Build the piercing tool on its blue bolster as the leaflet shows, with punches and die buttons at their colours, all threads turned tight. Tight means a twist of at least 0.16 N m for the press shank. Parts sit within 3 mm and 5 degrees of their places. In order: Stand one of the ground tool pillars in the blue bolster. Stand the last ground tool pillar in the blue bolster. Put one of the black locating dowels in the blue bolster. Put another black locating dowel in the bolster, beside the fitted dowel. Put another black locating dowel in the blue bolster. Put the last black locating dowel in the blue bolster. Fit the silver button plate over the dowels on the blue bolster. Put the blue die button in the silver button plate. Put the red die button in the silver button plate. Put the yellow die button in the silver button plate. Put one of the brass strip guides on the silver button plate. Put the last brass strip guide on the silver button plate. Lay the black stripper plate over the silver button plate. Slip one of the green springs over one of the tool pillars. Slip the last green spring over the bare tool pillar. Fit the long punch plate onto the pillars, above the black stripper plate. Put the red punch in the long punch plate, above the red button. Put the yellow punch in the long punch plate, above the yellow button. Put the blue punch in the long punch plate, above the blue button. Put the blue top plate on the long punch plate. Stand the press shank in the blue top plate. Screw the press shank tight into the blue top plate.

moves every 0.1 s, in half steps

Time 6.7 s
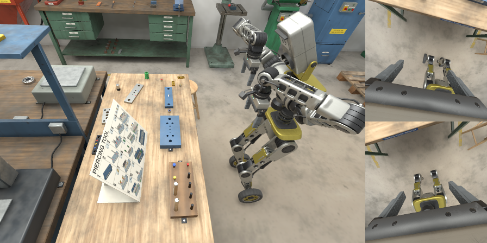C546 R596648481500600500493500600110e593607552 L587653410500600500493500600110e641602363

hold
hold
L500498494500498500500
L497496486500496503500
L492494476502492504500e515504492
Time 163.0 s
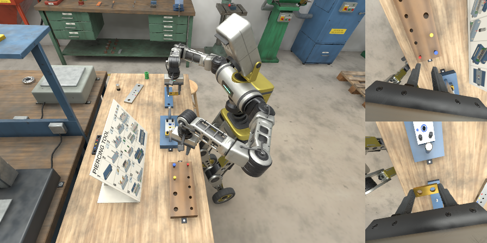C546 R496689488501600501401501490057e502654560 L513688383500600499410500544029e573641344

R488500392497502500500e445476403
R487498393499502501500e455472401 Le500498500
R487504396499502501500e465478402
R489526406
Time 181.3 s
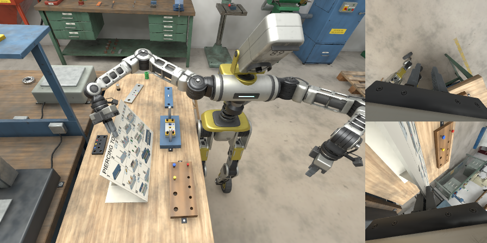C546 R437668385543571445587450504003e459622471 L640670352501600500434500425029e694625399

R503502500500500500532
hold
hold
hold
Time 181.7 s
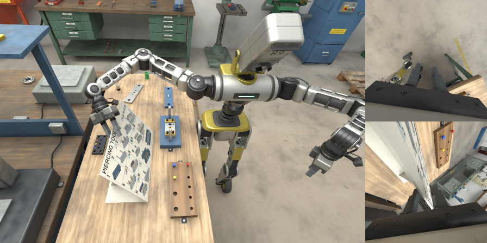C546 R438669385543571445587450504035e459622471 L640670352501600500434500425029e694625399

R497498500
R494490500
R490482499
R483470498
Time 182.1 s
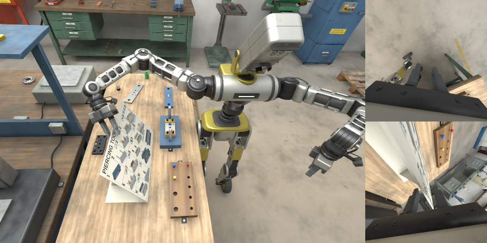C546 R436666385543571445587450504035e459622471 L640670352501600500434500425029e694625399

R477460498
R474456498
R476458500
R482466499
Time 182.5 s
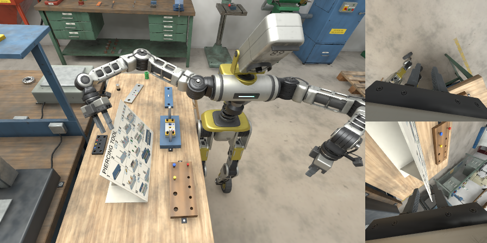C546 R431657385543571445587450504035e458620468 L640670352501600500434500425029e694625399

R484476499501500501503
R483492506504498504500
R479510516510498507508
R467526533517498511500
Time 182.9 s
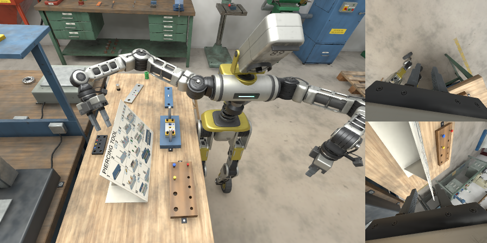C546 R427657387541575449588453502045e457619465 L640670352501600500434500425029e694625399

R455536546526496516510
R439546561534494525500
R428552570538490532512
R421556577540486537500
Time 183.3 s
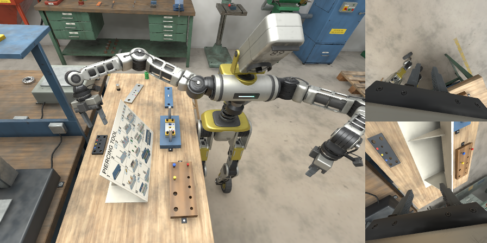C546 R414666401527592472596471498067e456616461 L640670352501600500434500425029e694625399

R420558578538484538511
R424566574536484538500
R433574564531484534500
R452582543521488525500
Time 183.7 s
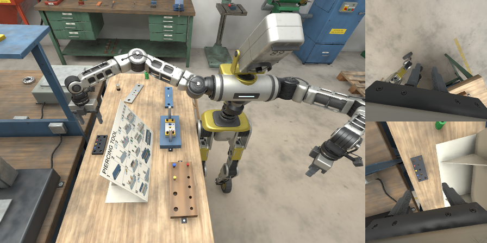C546 R399681415505600497600495505078e455615457 L640670352501600500434500425029e694625399

R473582524511494515500
R488566510503496508500
R496546504502498504500
R500524500
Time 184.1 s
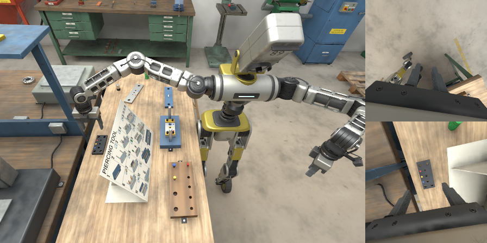C546 R396694417500600500600500508078e454619456 L640670352501600500434500425029e694625399

hold
hold
hold
Re500492494
Re501482487
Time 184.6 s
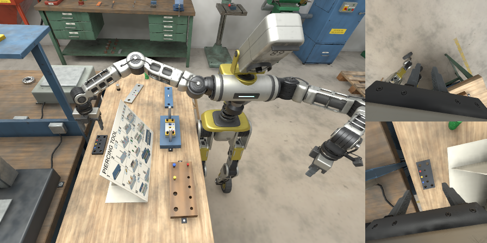C546 R396694417500600500600500508078e454618456 L640670352501600500434500425029e694625399

Re501476482
Re503474481
Re502474477
Re503476476
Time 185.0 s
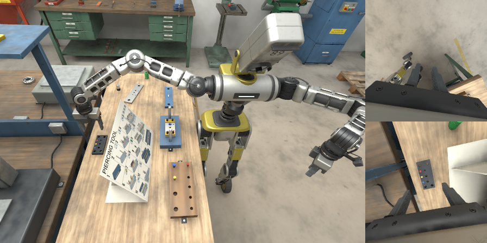C546 R396694417500600500600500508078e454613451 L640670352501600500434500425029e694625399

Re503476473
Re503478473
Re503480473
R499500499e503486476
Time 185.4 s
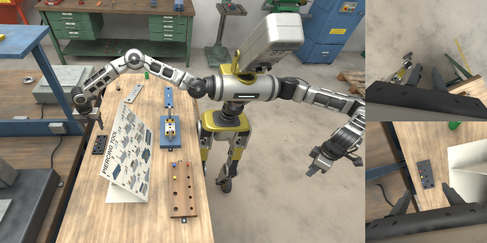C546 R396694417500600500600500508078e455608446 L640670352501600500434500425029e694625399

Re502492486
hold
hold
hold
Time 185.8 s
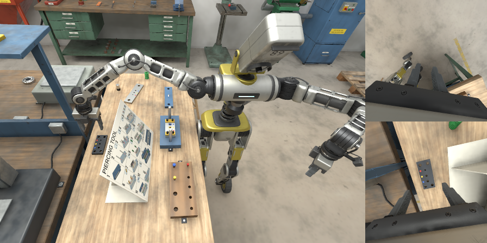C546 R396694417500600500600500508078e455607444 L640670352501600500434500425029e694625399

R501516501
R503534500e492522506
R501554499e489534503
R500566500
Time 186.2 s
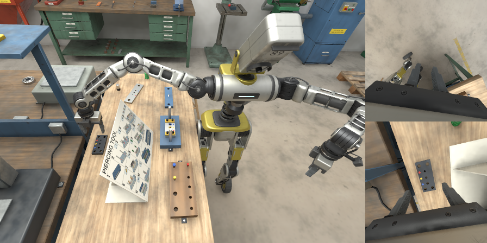C546 R396702417500600500600500508078e454611444 L640670352501600500434500425029e694625399

R501572501
R501570499
R501558499
R500542500
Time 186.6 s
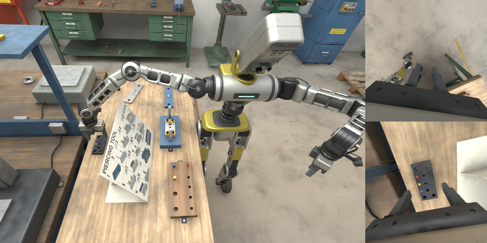C546 R397716417500600500600500508078e452619442 L640670352501600500434500425029e694625399

R499520501
R500506500
hold
hold
R500512500
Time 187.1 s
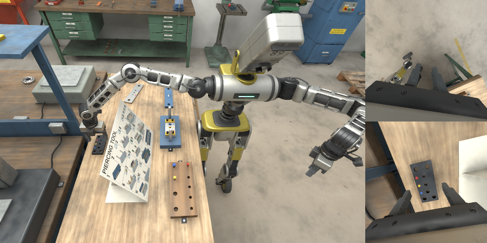C546 R397717417500600500600500508078e451621441 L640670352501600500434500425029e694625399

R500528500
R500540500500502500500
R499542501500502500500
R500538500
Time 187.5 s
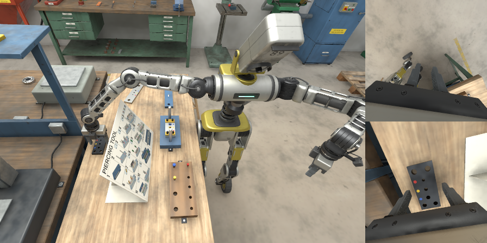C546 R397726417500600500600500507078e450626438 L640670352501600500434500425029e694625399

R500528500
R500516500
hold
hold
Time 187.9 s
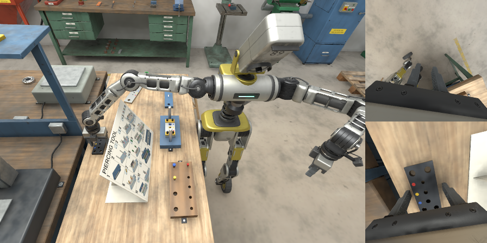C546 R397728417500600500600500507078e450629437 L640670352501600500434500425029e694625399

R500500500500500500460
R500500500500500500460
R500500500500500500460
R500500500500500500490
R500500500500500500490
R500500500500500500490
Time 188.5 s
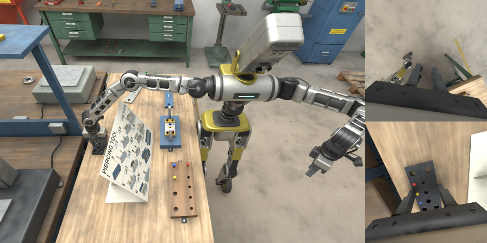C546 R397728417500600500600500507058e450629437 L640670352501600500434500425029e694625399

hold
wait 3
R500490500
R500478500
R499460501
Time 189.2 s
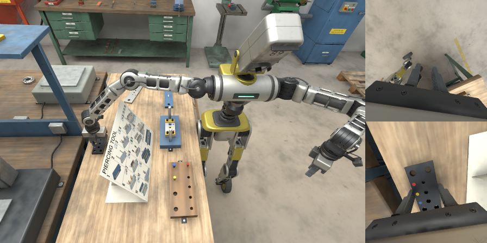C546 R397726417500600500600500507058e450628438 L640670352501600500434501425029e694625399

R499450501
R499444501
R500448500
R500458500
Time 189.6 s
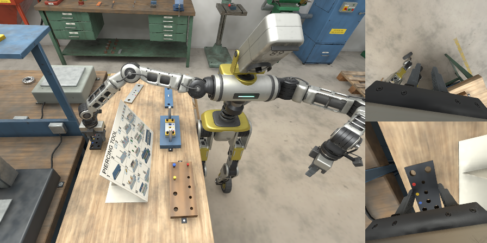C546 R397716417500600500600500507058e451621441 L640670352501600500434500425029e694625399

R501468499
R500480500
hold
hold
hold
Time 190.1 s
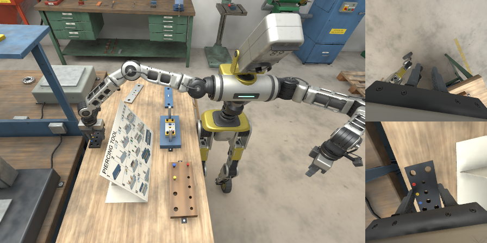C546 R396713417500600500600500507058e452619442 L640670352501600500434500425029e694625399

hold
hold
B494500500
B484500500
B471500500
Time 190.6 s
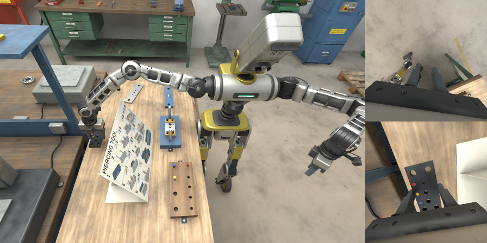C546 R396714419500600500600500507058e451619445 L640671354501600500434501425029e694625402

B459500500
B450500500
B442500500
B437500500
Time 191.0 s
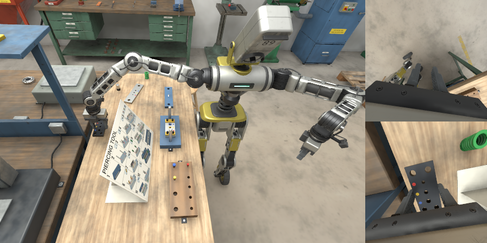C546 R395714440500600500600500507058e450619465 L639671375501600500434501425029e692625422

B434500500
B433500500
B435500500
B439500500
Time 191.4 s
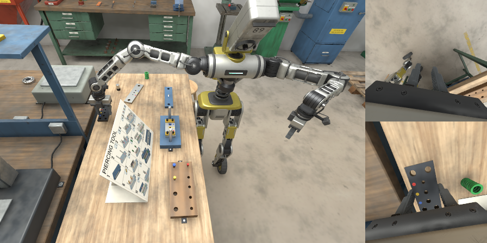C546 R393714468500600500600500507058e448619493 L637670403501600500434500425029e690625451

B445500499
B453500499
B463500500
B474500501
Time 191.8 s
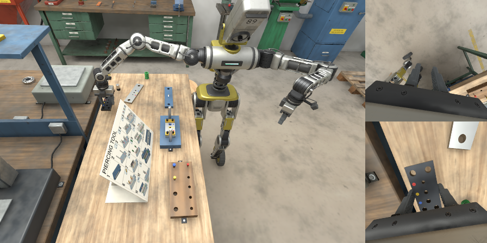C546 R392713490500600500600500507058e447619514 L635670424501600500434500425029e689625471

B486500500
hold
hold
hold
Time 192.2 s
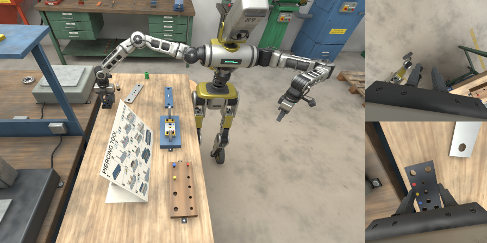C546 R392714493500600500600500507058e447619517 L635670427501600500434500425029e689625475

hold
hold
hold
hold
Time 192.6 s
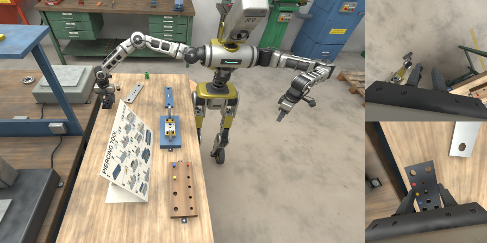C546 R392714493500600500600500507058e447619517 L635670427501600500434500425029e689625474

R500480500
R501462501
R501434501
R506414500500496500500
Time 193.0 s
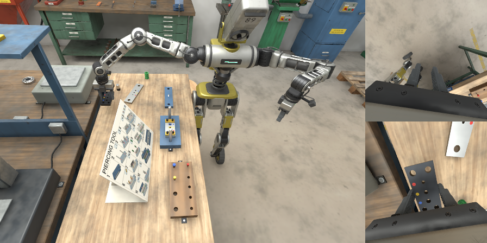C546 R392704493500600500600500507058e448615519 L635670427501600500434501425029e689625475

R521406498500484500500
R541412497500470500500
R556440495500458500500
R565472494500452500500
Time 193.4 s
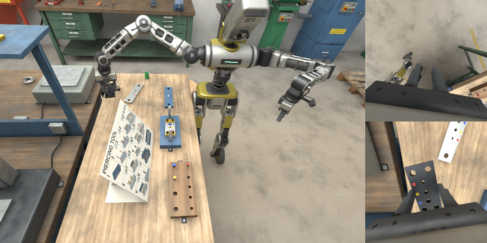C546 R401690492500600500595500531058e454602526 L635670427501600500434500425029e689625475

R568494494499450499500
R568496494499450499500
R568494494500450500500
R568494491500450500500
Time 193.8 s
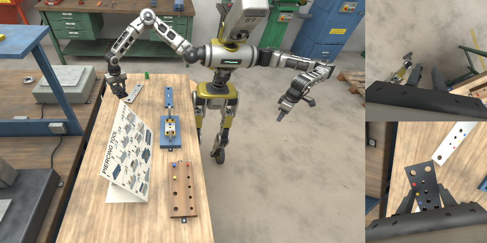C546 R415690491500600500577500563058e459596532 L635670427501600500434500425029e689625475

R566496487501448499500
R563496485501448499500
R563496482500450500500e513486507
R561496478500450500500e511486502
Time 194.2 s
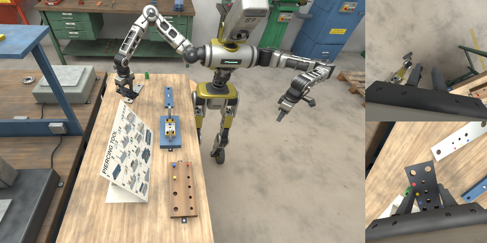C546 R428690487500600500548500588058e462593535 L635670427501600500434500425029e689625475

R560496476500450500500
R557496473500450500500
R555496469499450499500
R555496466500450497500
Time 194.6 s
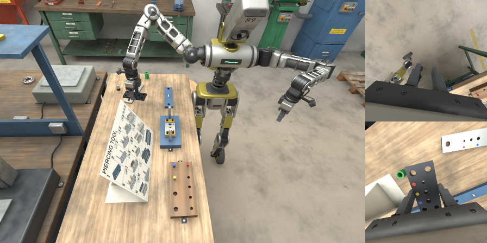C546 R440690481500600500513500599058e463592535 L635670427501600500434500425029e689625475

R557496465500450500500
R557496465500450500500
R555496464500450500500
R552496464500450500500
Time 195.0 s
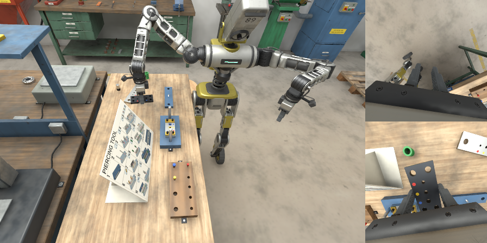C546 R452690473500600500475500597058e461593532 L635670427501600500434500425029e689625475

R554498465500450500500
R554496465499450499500
R555496464499450499500
R555496464500448500500
